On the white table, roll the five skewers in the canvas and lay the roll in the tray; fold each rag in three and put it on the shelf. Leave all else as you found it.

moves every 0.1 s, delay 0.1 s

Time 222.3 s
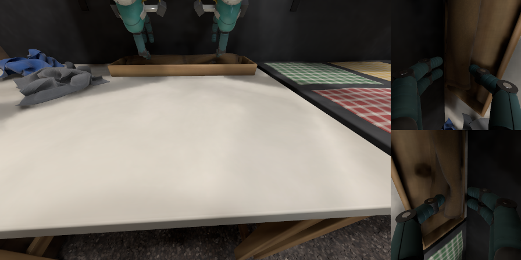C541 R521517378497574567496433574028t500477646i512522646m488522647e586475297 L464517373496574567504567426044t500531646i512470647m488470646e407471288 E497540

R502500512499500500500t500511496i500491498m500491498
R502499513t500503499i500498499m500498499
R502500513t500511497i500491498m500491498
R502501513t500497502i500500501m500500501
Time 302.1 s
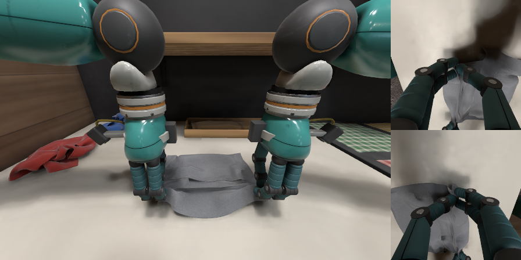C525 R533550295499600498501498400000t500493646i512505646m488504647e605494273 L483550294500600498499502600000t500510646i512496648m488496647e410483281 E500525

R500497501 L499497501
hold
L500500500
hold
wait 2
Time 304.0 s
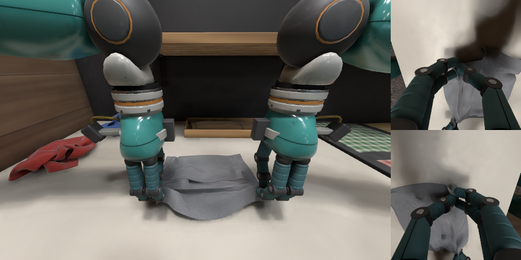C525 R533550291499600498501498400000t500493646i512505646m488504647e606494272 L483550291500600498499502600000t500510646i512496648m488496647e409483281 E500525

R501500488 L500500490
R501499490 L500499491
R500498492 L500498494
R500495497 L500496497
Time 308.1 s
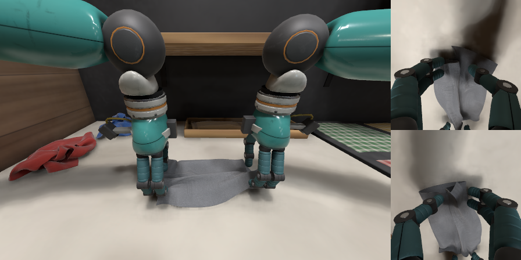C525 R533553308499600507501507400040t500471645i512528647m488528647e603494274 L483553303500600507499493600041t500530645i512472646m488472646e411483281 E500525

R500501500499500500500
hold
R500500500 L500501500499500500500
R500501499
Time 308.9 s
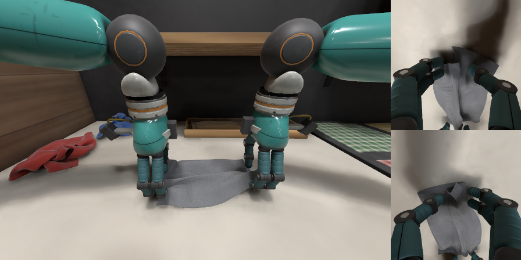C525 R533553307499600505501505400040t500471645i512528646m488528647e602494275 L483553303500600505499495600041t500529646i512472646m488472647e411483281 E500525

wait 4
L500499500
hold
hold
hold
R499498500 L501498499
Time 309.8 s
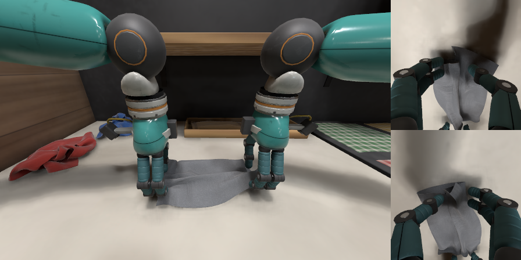C525 R533553307500600505501505400040t500471645i512528646m488528647e603494275 L483553303500600505499495600041t500529646i512472646m488472647e411483281 E500525

R498495499 L502496499
R497492497 L503493498
R497491496 L504491496
R495494495 L506493495
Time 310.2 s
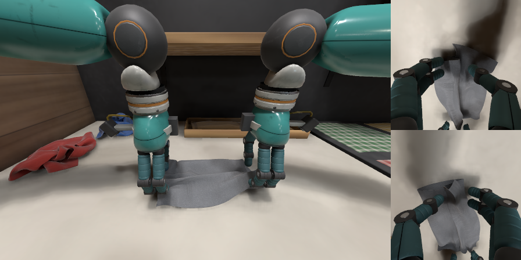C525 R532550306499600505501505400040t500471645i512528646m488528647e602493275 L484550302500600505499495600041t500529646i512472646m488472647e411481282 E500525

R493497493501500500500 L508496494
R491499492 L510498494
R491499492 L510499494501500500500
R490499491 L509499494
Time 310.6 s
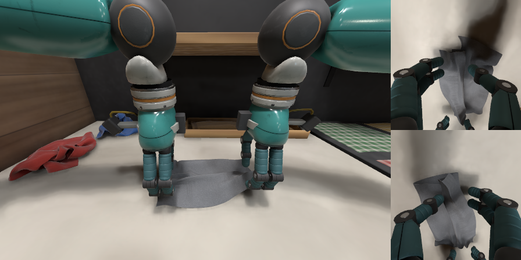C525 R529549303499600506501506400040t500471645i512528646m488528647e600493276 L488549300500600506499494600041t500529646i512472646m488472647e414481283 E500525

R491499492501500500500 L509499494
R493500494 L507500495
R495500496 L505500497
hold
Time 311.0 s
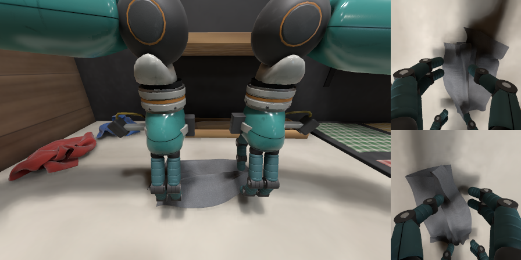C525 R525549300499600507501507400040t500471645i512528646m488528647e598494277 L491549298500600506499494600041t500529646i512472646m488472647e417482284 E500525

hold
R500500500
L500500500501500500500
hold
hold
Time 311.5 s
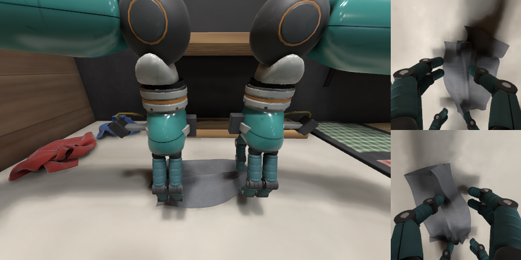C525 R525549300499600507501507400040t500471645i512528646m488528647e598494277 L491549298500600507499493600041t500529646i512472646m488472647e417482284 E500525

R500501499502500500500 L500500499502500500500
R501502498505500500500 L500499498505500500500
R502504496509500500500 L500499496508500500500
R503506495512500500500 L500499495511500500500
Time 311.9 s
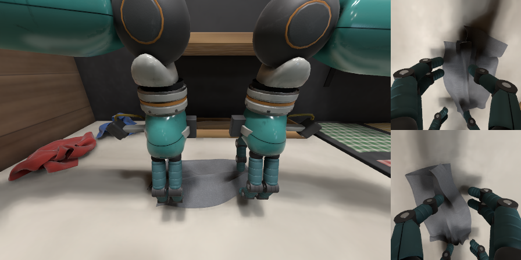C525 R526550299499599515501515401040t500471645i512528646m488528647e600495276 L491548297500599514499486599040t500529646i512472646m488472647e417481284 E500525

R503506494513500500500 L500499495513500500500
R502506495512500500500 L501499495513500500500
R501508498509500500500 L501500495510500500500
R501510502506500500500 L502501497506500500500
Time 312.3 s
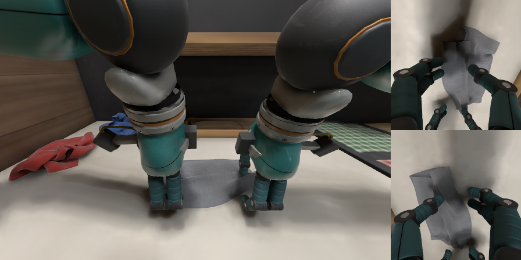C525 R527553298499595531501531405040t500471645i512528646m488528647e602497273 L491548295500595532499468595040t500529646i512472646m488472647e417482284 E500525

R501508504503500500500 L501502498
R500506504
R500504502
hold
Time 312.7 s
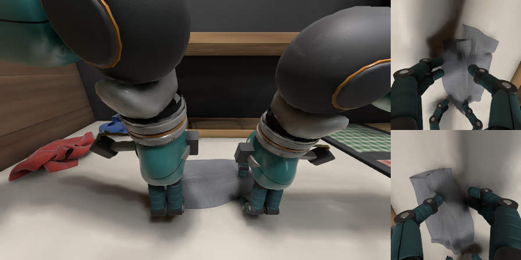C525 R527555299499594534501534406040t500471645i512528646m488527646e602499273 L492548295500594534499466594040t500529646i512472646m488472647e418483284 E500525

hold
R500500502 L501501500
R500500504
R500500506
R500500508 L501500499
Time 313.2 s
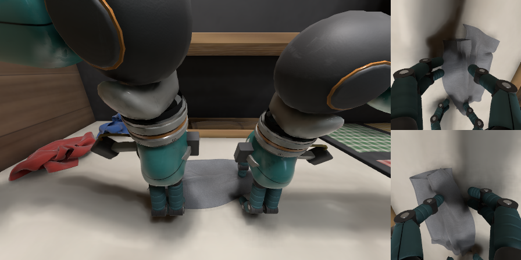C525 R527555301499594534501534406040t500471645i512528646m488527646e602498273 L492549295500594534499466594040t500529646i512472646m488472647e418483284 E500525

R500500509
R500500509 L501501499
R500499508 L501501499
R500498508 L501501499
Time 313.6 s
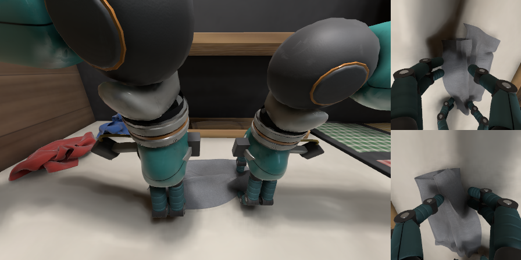C525 R527555304499594534501534406040t500471645i512528646m488528646e602498274 L492549294500594534499466594040t500529646i512472646m488472647e419483284 E500525

R500495507 L501501499
R499494506 L501502499
R500494507 L501501499
R500495507 L501501499
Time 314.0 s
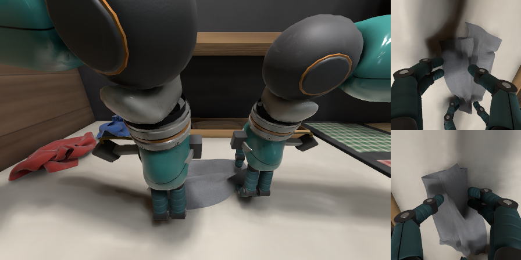C525 R527553308499594534501534406040t500471645i512528646m488528647e601496275 L493550294500594534499466594040t500529646i512472646m488472647e419484284 E500525

R500495507 L501501499
R500495508
R500496508 L501501499
R500497508
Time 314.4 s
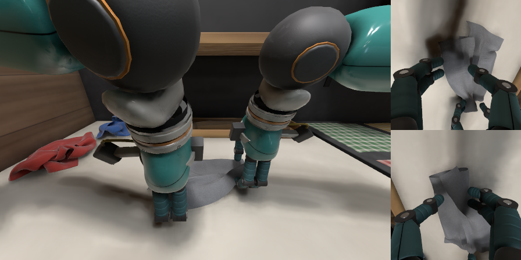C525 R527551311499594534501534406040t500471645i512528646m488528647e601494275 L493550293500594534499466594040t500529646i512472646m488472647e420484285 E500525

R500498508
R500499508 L500501499
R500500509 L501501499
R500500509
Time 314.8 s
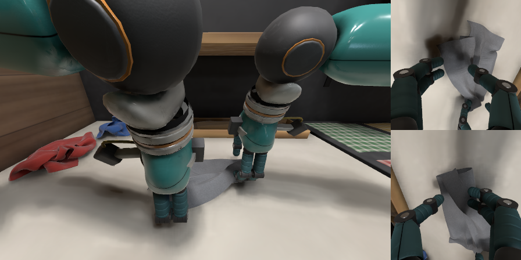C525 R527551315499594534501534406040t500471645i512528646m488528647e600494276 L493550293500594534499466594040t500529646i512472646m488472647e420484285 E500525

R500500509 L501500500
R500500509 L501501499
R500500507
R500500504
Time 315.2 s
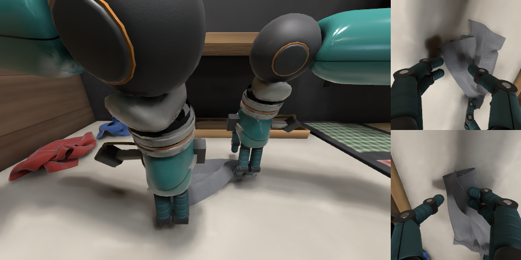C525 R527551318499594534501534406040t500471645i512528646m488528647e599493277 L494551293500594534499466594040t500529646i512472646m488472647e421484285 E500525

R500500502
hold
hold
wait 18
R500500501500499500500 L498499500500498500500
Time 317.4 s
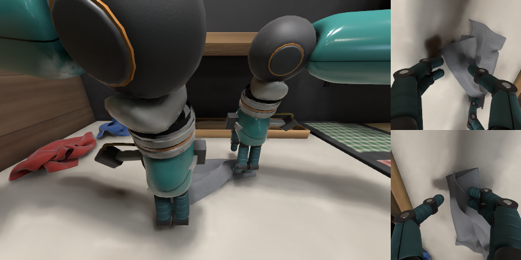C525 R526551319499594534501534406040t500471645i512528646m488528647e599493277 L494550293499594534499466594040t500529646i512472646m488472647e421484285 E500525

R499500503500497500500 L495497500499496500500
R498500505500495500500 L491495501497493499500
R497501506500494500500 L488494502496490499500
R497501506500493500500 L487493502495489500500
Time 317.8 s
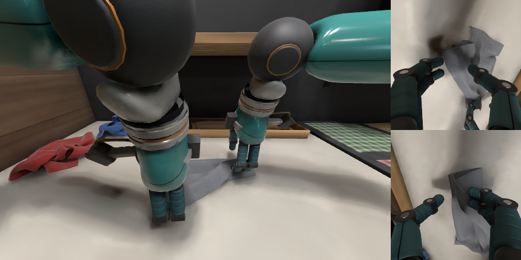C525 R526551321497594534507534406040t500471645i512528646m488528647e599493277 L490549293497595530489470595040t500529646i512472646m488472647e418484284 E500525

R497501505500492500500 L488493502495488500500
R496501505501492500500 L488493503496488499500
R495500503500493500500 L487494503496488499500
R493500501500493500500 L487495503496488499500
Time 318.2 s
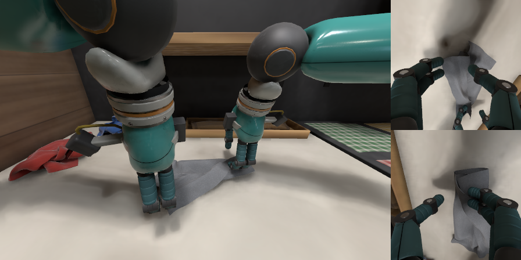C525 R523551323493594533519534408040t500471645i512528646m488528647e598492278 L484545294493597522470477592040t500529646i512472646m488472647e414482283 E500525

R492500499500492500500 L487497503497488498500
R491500498500492500500 L488497504497488498500
R491500498499493500500 L488497504497488499500
R491500498499493500500 L488497505497487499500
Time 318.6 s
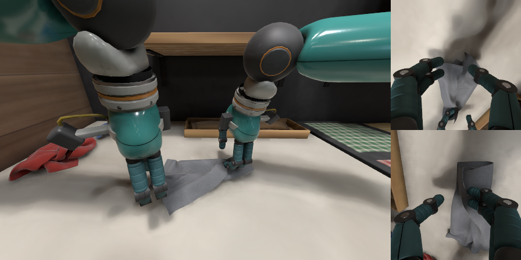C525 R520551322489594531530533411040t500471645i512528646m488528647e597492278 L478544295492598516452482586040t500529646i512472646m488472647e409482281 E500525

R491500498500492500500 L488497504497488498500
R491500497500492500500 L487497504497488498500
R491500497499493500500 L487497504498487498500
R491500498499493500500 L488497504497488499500
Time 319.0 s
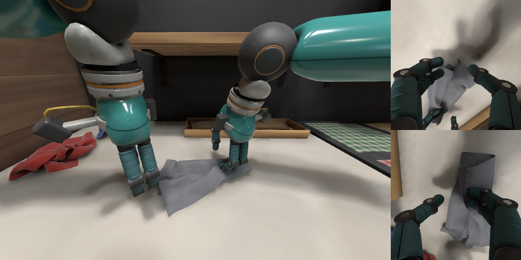C525 R516551321486594530539533414040t500471645i512528646m488528647e595491279 L473543297492599511438487577040t500529646i512472646m488472647e404481278 E500525

R491499498500493500500 L489497504497488499500
R492499497500494500500 L489497504498487498500
R492500497500496500500 L489498505499487498500
R491500498500497500500 L490498504499488498500
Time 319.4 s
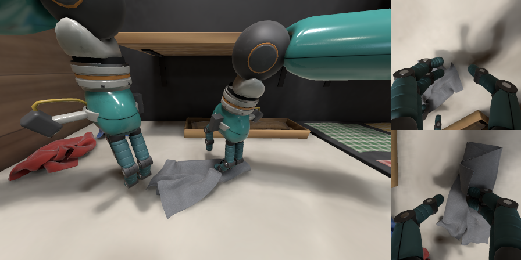C525 R512551320484595528547533418040t500471645i512528646m488528647e593491280 L468542299493600506422491562040t500529646i512472646m488472647e400481276 E500525

R491500498499498500500 L490499504499488498500
R492501498499498500500 L491498504499488498500
R492501498500497500500 L491498504499487498500
R491500498500497500500 L490498504499487498500
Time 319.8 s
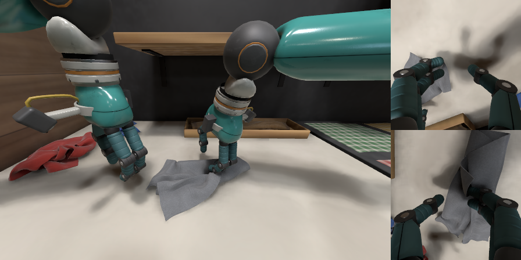C525 R508551319483595527550532419040t500471645i512528646m488528647e591492281 L464541300495600504413494549040t500529646i512472646m488472647e396481274 E500525

R491500498500498500500 L490498504499488498500
R492500497500498500500 L490498504499488498500
R492500497500497500500 L491499504499488498500
R491499498500497499500 L491499504499487498500
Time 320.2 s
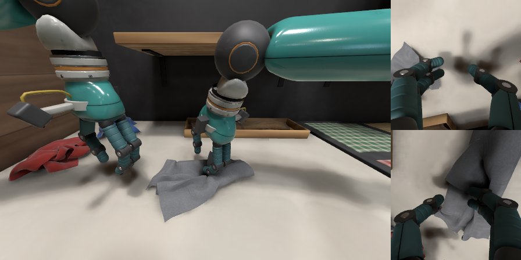C525 R504549317482595526553532421040t500471645i512528646m488528647e588490281 L460538302498600501404498529040t500529646i512472646m488472647e392478271 E500525

R492500498499498499500 L491498504499488498500
R494500498499498500500 L493498503499491499500
R496500499 L495499502499494499500
R498500500 L498500501500497500500
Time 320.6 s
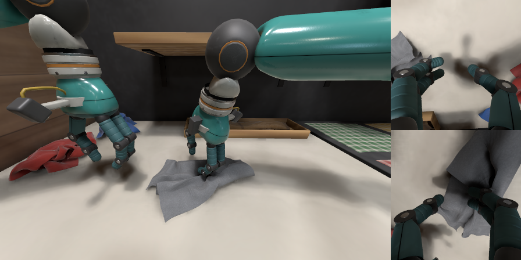C525 R502549316482595525555531422040t500471645i512528646m488528647e585489282 L457537303500600500402500518040t500529646i512472646m488472647e390478269 E500525

hold
L500500500500500500500
hold
Lt500497500i500503501m500502500
